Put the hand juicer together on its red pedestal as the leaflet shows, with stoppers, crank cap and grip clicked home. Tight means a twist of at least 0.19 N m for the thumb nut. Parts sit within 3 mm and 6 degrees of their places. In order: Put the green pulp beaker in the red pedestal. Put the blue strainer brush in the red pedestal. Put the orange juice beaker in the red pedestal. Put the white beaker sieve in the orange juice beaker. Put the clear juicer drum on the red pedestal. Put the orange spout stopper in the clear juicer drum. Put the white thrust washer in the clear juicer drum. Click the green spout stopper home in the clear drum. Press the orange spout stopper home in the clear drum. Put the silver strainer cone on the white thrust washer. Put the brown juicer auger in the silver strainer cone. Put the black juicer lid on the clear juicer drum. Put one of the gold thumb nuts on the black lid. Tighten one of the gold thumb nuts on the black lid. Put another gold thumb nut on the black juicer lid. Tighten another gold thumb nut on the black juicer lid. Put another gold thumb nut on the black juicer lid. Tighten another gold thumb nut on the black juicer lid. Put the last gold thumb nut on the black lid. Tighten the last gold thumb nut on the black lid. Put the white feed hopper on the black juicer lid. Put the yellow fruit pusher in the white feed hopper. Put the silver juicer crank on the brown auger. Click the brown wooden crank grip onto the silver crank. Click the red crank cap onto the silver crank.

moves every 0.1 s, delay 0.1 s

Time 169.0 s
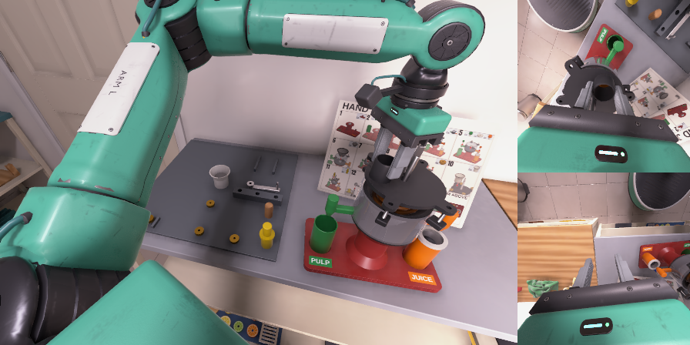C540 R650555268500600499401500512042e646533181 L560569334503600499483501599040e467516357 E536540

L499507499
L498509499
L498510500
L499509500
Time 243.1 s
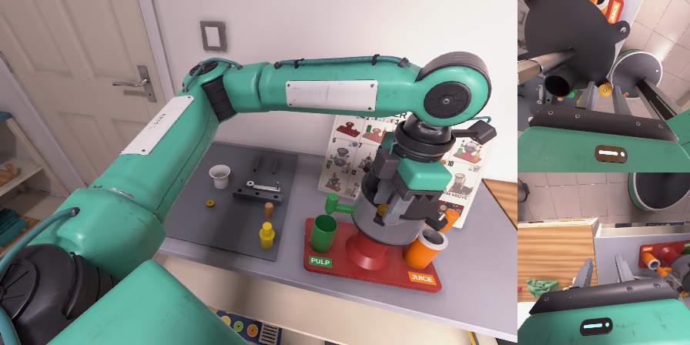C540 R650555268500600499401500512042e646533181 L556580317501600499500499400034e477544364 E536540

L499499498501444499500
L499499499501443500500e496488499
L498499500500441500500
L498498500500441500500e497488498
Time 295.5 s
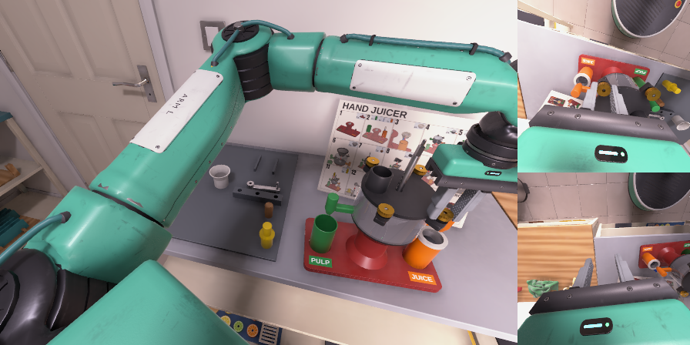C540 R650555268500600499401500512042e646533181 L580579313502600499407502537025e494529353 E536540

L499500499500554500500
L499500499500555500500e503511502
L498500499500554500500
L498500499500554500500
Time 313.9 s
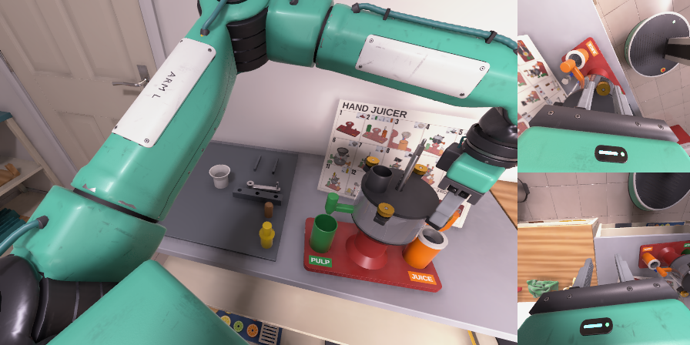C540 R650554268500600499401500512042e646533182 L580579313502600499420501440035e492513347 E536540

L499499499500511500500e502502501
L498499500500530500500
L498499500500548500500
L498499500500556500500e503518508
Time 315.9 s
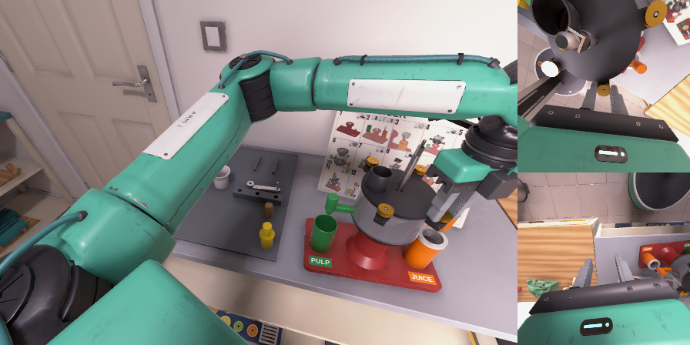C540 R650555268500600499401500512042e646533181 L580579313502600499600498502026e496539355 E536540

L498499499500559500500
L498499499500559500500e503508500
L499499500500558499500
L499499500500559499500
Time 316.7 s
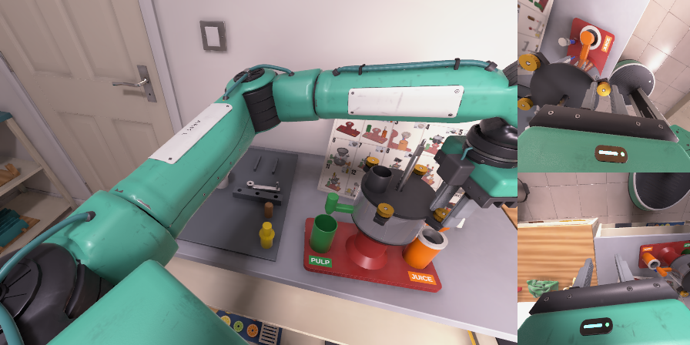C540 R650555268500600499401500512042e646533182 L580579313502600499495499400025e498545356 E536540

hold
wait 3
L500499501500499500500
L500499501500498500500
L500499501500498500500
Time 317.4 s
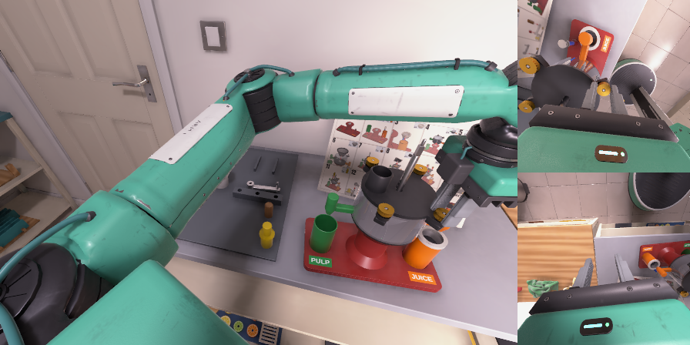C540 R650555268500600499401500512042e646533182 L580579313501600499496499400025e498545356 E536540

hold
hold
L499499500500500499540
L499499500500500499540
L499499500500500500540
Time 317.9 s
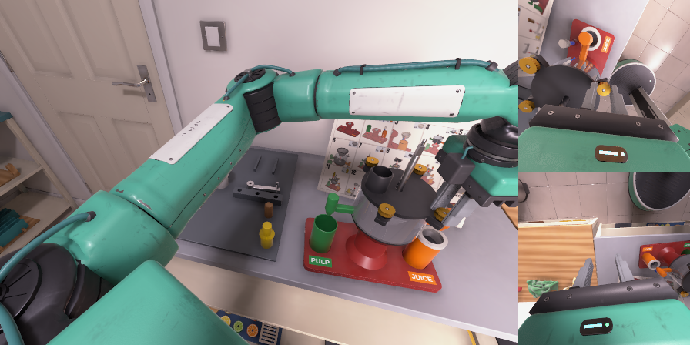C540 R650555268500600499401500512042e646533182 L580579313502600499497499400025e498545356 E536540

L499499500500500500540
L498499500501500500540
L498499500500500500540
L498499499500500500525
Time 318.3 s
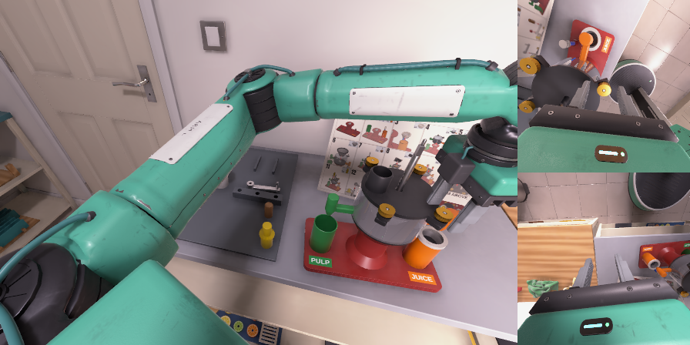C540 R650555268500600499401500512042e646533181 L580579314501600499498499400063e498545356 E536540

hold
L499499499500499500500
L499494500500492499500
L498487500500485499500
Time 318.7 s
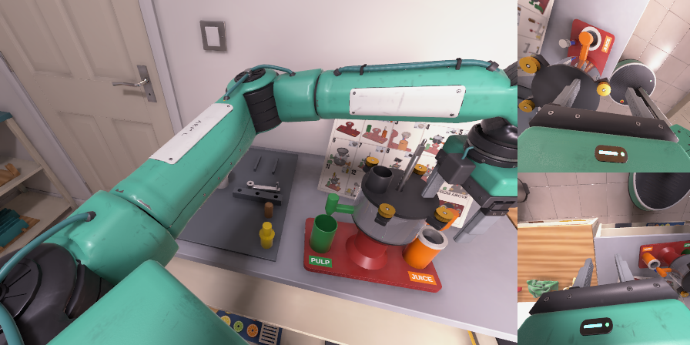C540 R650555268500600499401500512042e646533181 L580579313501600499498499400088e498545355 E536540

L498472500500481500500e497470495
L498458500500479500500e497458491
L497447501500480500500e495451487
L493444503500481500500e492454487
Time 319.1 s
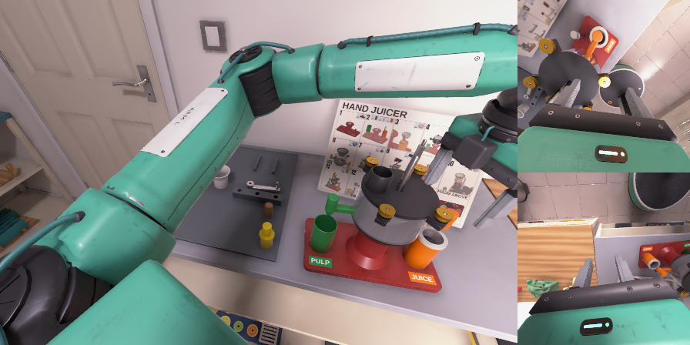C540 R650555268500600499401500512042e646533181 L580568313502600499525499403088e497534353 E536540

L481452513500481500500e478461494
L468469523500482500500e464472503
L458492531500482500500e455489513
L455513533500482500500e453506519
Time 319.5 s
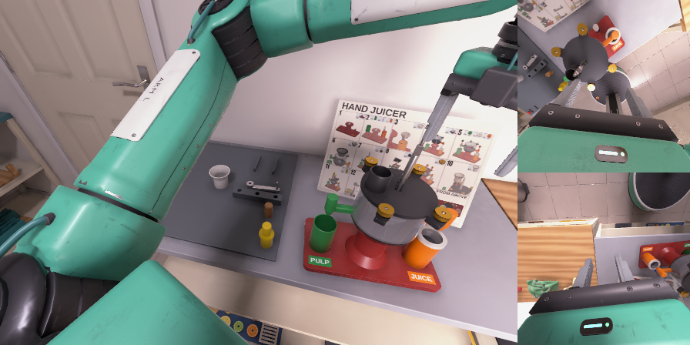C540 R650555268500600499401500512042e646533182 L570548321502600500555499416088e481516354 E536540

L455522533500482500500e452513519
L455524532500482500500e452516517
L454523532500482500500e451517514
L454524532500482501500e452518511
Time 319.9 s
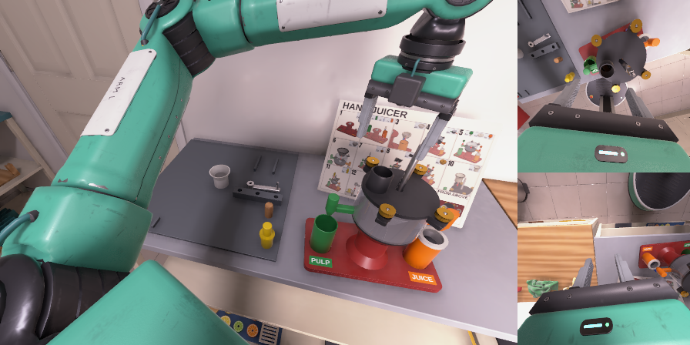C540 R650555268500600499401500512042e646533181 L554556334502600500574498432088e464520359 E536540

L455524532500482501500e453518508
L455524533500482500500e453518504
L455523532500482500500e453519501
L455523532500481500500e455520499
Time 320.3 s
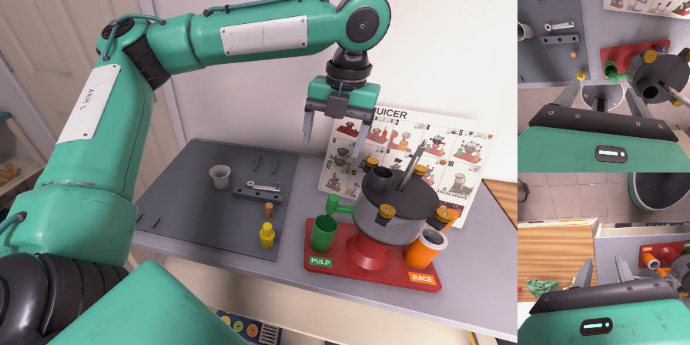C540 R650555268500600499401500512042e646533181 L534567349502600500590498456088e442528363 E536540

L455523532500481500500e456519496
L456524532500482500500e459520494
L456524532500482501500e461519492
L456523532500483501500e463518490
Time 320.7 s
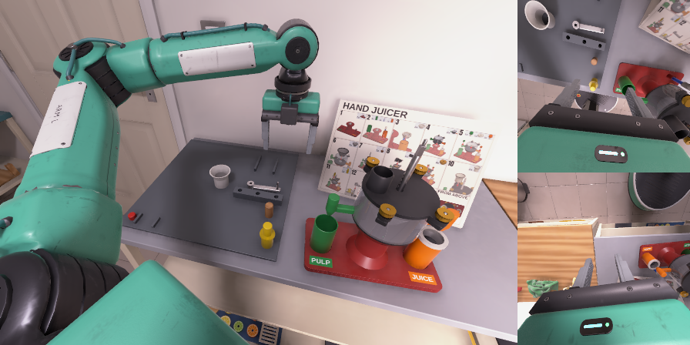C540 R650554268500600499401500512042e646533181 L515578364502600500599498483088e421537362 E536540

L456523532500484500500e464517488
L455524532501486500500
L455524532501492500500
L456524532
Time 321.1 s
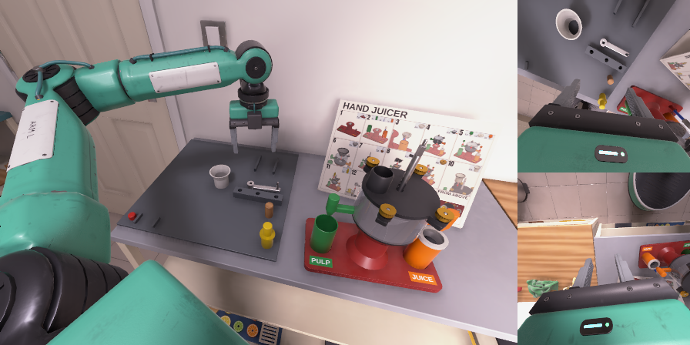C540 R650554268500600499401500512042e646533181 L496589379502600500600498508088e405545356 E536540

L456524532
L458524530500500501500
L463528526
L470532521
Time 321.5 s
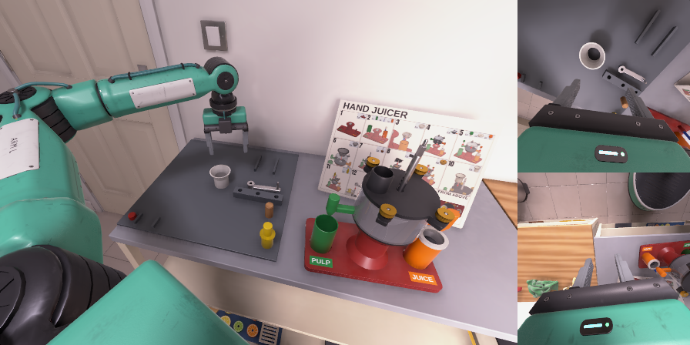C540 R650554268500600499401500512042e647533181 L477600394502600500599498510088e393552350 E536540

L483532512
L495527503
L500519499
L501512499
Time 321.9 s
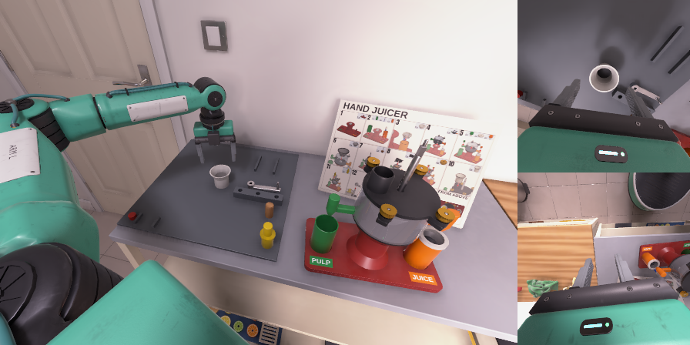C540 R650554268500600499401501512042e647533181 L469615401501600500599499510088e390556348 E536540

L500507499
L500504499
L500501499
hold
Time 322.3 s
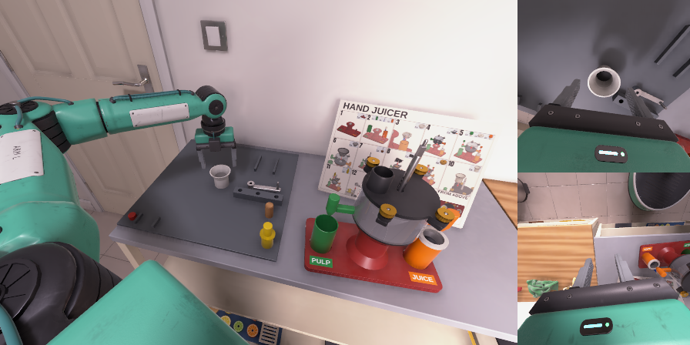C540 R650554268500600499401501512042e647533181 L469619401501600501599498510088e390557349 E536540

hold
hold
hold
L501499498
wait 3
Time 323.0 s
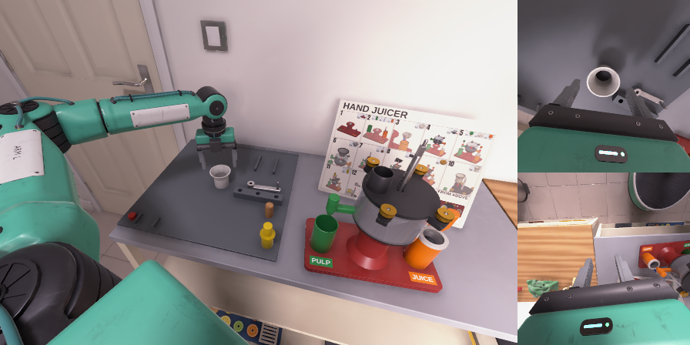C540 R650554268500600499401501512042e646533181 L469619401501600501599498510088e391557349 E536540

L500506499
L500513499
L499515499
L499513499
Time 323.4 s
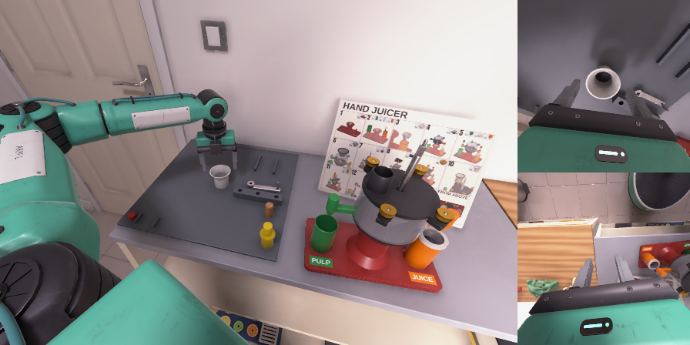C540 R650554268500600499401501512042e646533181 L469623401501600501599499510088e391558349 E536540

L500509499
L500506499
L500504499
L500502499
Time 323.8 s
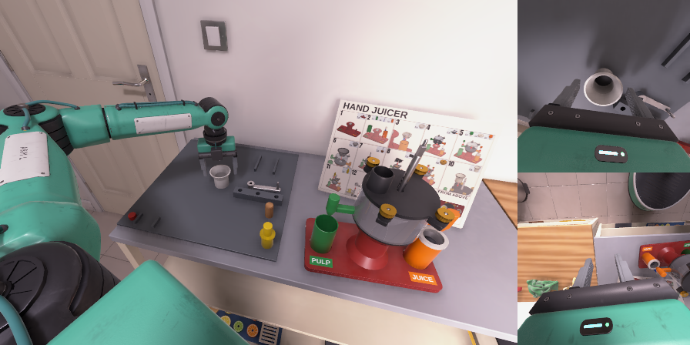C540 R650554268500600499401501512042e646533181 L469627401501600501599499510088e391558349 E536540

L500501499
hold
hold
hold
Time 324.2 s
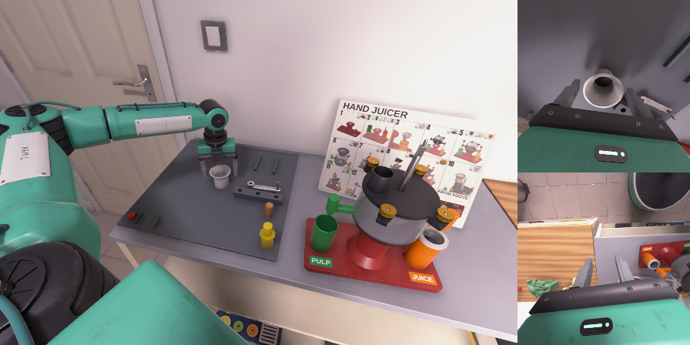C540 R650554268500600499401501512042e646533181 L469628401501600501599498510088e391559349 E536540

L500498499500500499472
hold
hold
hold
hold
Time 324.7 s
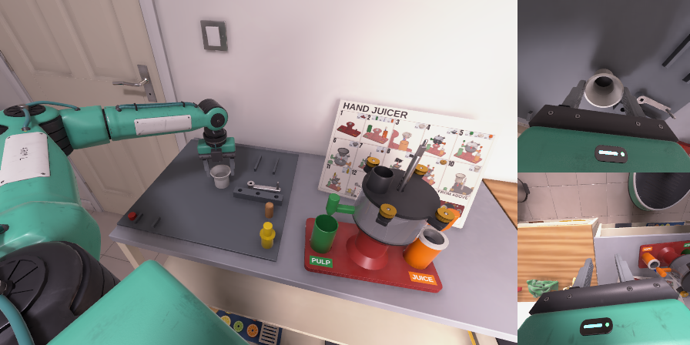C540 R650554268500600499401501512042e646533181 L470628401502600501599498510068e391559349 E536540

hold
L499494499
L499484499500499501500e501494500
L507474494500494501500e503491502
L520468485500489500500
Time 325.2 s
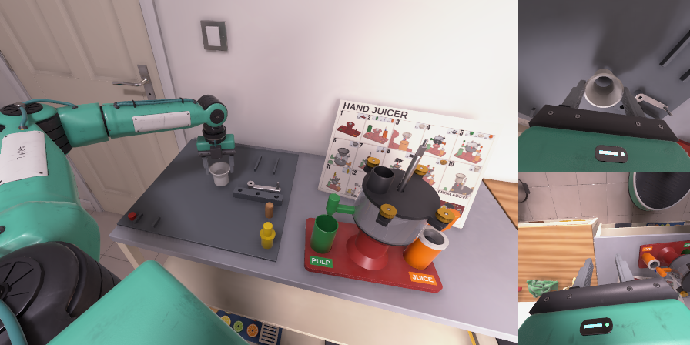C540 R650554268500600499401501512042e647533181 L470623400502600501599498512068e391558349 E536540

L530467478500485500500
L537468473500482501500
L541468471500482500500
L542468470500482500500e528485516
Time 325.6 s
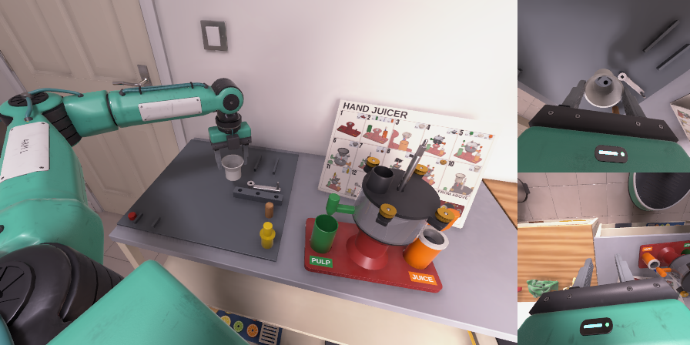C540 R650554268500600499401501512042e646533181 L484609390501600501593499535068e396554352 E536540

L541467469499481500500e529481515
L541467470499481500500
L541467470500482500500
L541468470500482500500
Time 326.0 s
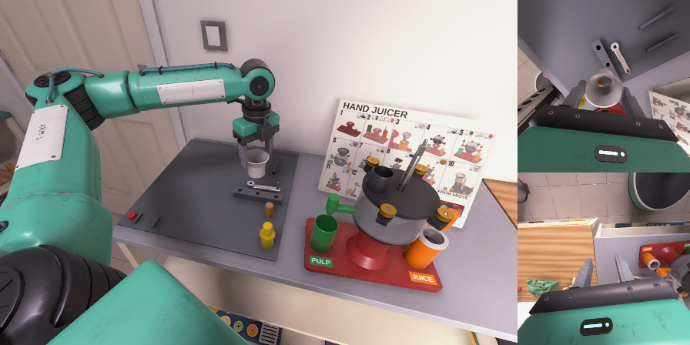C540 R650554268500600499401501512042e646533181 L502595376501600500580499560068e408547358 E536540

L540468470500481500500e538479511
L541468470500481500500e542476509
L541468471499482499500e541476506
L541468470499481499500e543475503
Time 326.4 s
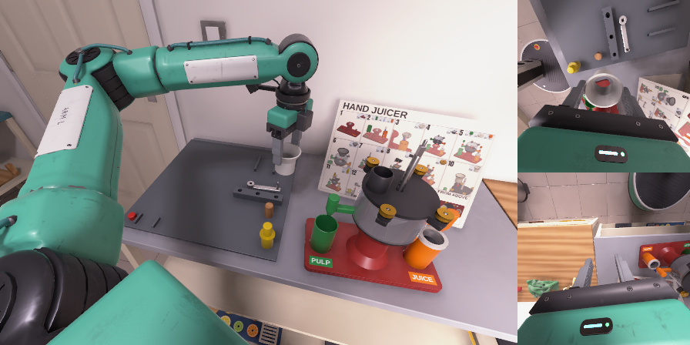C540 R650555268500600499401501512042e646533181 L522579361501600500557500582068e429535363 E536540

L540468470500483499500e544474500
L540467471500486499500
L540467470500491499500
L541468470500496500500
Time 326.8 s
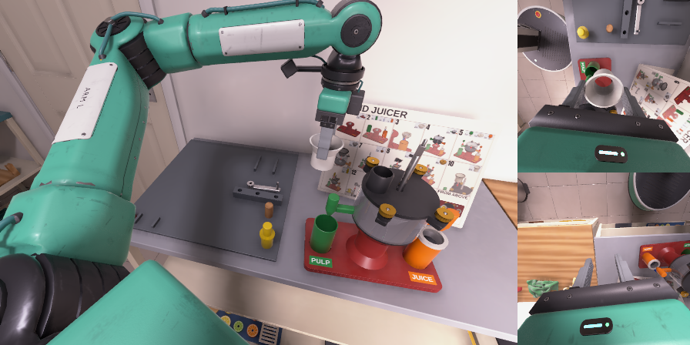C540 R650554268500600499401501512042e646533181 L538566349501600499539500592068e443526363 E536540

L539469472e546477489
L538470472e543477486
L530479477
L520495484
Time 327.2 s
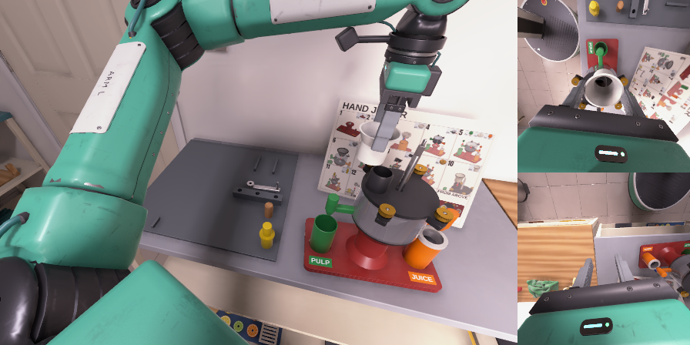C540 R650555268500600499401500512042e646533181 L555554337501600499537500593068e463516358 E536540

L511506491500500499500
L503510497
L498509500
L498506500
